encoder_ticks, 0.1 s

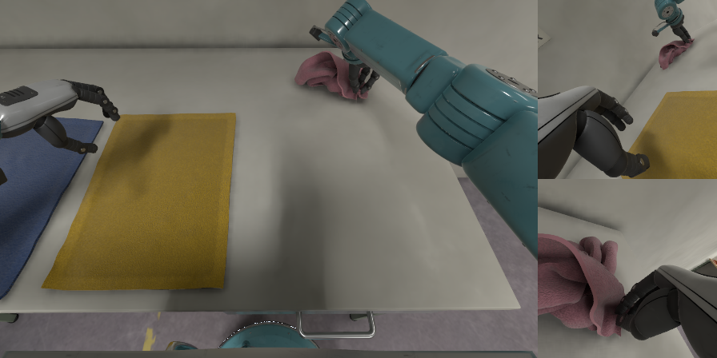R joints 89 5 -72 31 30 -82 86, 730 -230 833, 2 -3 -100, 55 -84 4, 0, tips 14 43 122, 22 54 125, 3 54 124. L joints 68 92 -62 135 57 -33 35, 480 289 938, 31 -14 -94, -85 40 -34, 50, tips 15 -15 124, 21 -79 125, 4 -80 126. Torso joints 212. Base. Head 0 57. Camera 179 0 1252, 54 0 -84, 0 -100 0
3063,2101,1224,2401,2393,1111,3021,0,14,43,122,22,54,125,3,54,124,2821,3093,1346,3586,2694,1674,2451,50,15,-15,124,21,-79,125,4,-80,126,212,0,0,2048,2048,2699

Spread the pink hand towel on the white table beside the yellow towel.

3065,2128,1224,2465,2389,1078,3030,0,19,69,109,20,36,116,4,46,121,2820,3093,1346,3585,2694,1674,2451,50,15,-15,124,21,-79,125,4,-80,125,212,0,0,2048,2048,2699
